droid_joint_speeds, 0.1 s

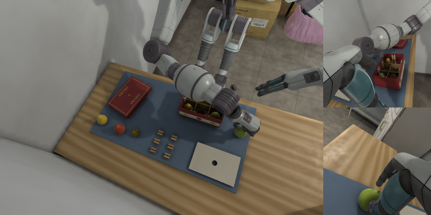R joints 72 -1 -75 85 61 -62 -16, 530 381 81, 0 4 -100, -3 100 4, 25, tips 21 26 154, 22 90 155, 9 54 93. L joints -7 50 44 129 104 -86 -21, 385 401 275, -9 -33 -94, -72 68 -17, 119, tips 21 14 152, 30 -130 154, 6 -130 154. Torso joints 510. Base. Camera 930 300 965, -30 -34 -89, -55 83 -13

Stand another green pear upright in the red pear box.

[0.00, 0.00, 0.00, 0.00, 0.00, 0.00, 0.00, 0.84, 0.000, 0.042, 0.000, 0.000, -0.030, 0.000, 0.000, 0.000, 0.000, 0.00, 0.00, 0.00, 0.00, 0.00, 0.00, 0.00, 0.00, 0.000, 0.000, 0.000, 0.000, 0.000, 0.000, 0.000, 0.000, 0.000, 0.000, 0.000, 0.000, 0.00]
